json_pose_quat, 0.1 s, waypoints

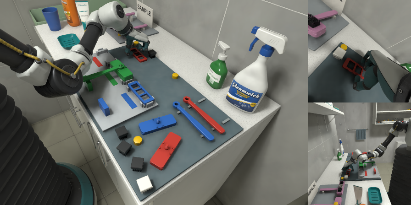R 491 -470 20, 0 0 -100, 65 -76 0, 29, tips 16 17 107, 16 77 108, 6 44 74, -10 40 66, -21 39 59. Base. Camera -258 -618 485, 70 6 -71, 12 -99 4
{"arm": {"position": [0.491, -0.470, 0.020], "rotation": [0.000, -0.939, -0.345, 0.000], "gripper": 0.029, "thumb": [0.016, 0.017, 0.107], "index": [0.016, 0.077, 0.108], "middle": [0.006, 0.044, 0.074], "ring": [-0.010, 0.040, 0.066], "little": [-0.021, 0.039, 0.059]}, "base": [0.000, 0.000, 0.000]}

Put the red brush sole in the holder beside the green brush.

{"arm": {"position": [0.491, -0.470, 0.005], "rotation": [0.001, -0.939, -0.345, -0.002], "middle": [0.006, 0.044, 0.075]}}
